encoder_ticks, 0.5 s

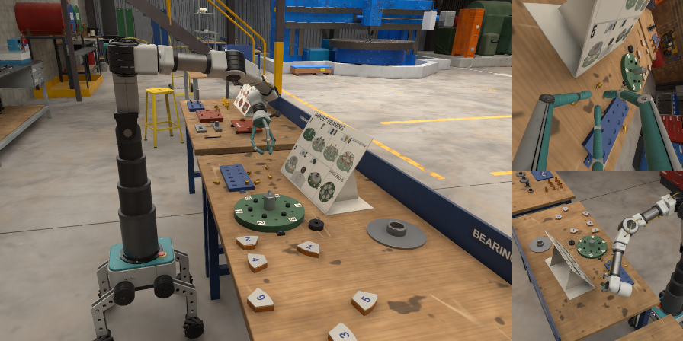R joints 88 -1 -123 52 -98 106 23, 569 -145 909, -8 -77 -63, -86 -27 44, 27, tips 0 -20 199, 17 10 199, -17 10 199. Torso joints 418. Base. Camera 66 -1620 1434, 27 89 -37, 96 -29 1
3053,2041,650,2643,929,3255,2312,27,0,-20,199,17,10,199,-17,10,199,418,0,0,2048

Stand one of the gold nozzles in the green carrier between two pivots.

2981,1976,626,2520,896,3238,2319,27,0,-20,200,17,10,199,-17,10,199,418,0,0,2048
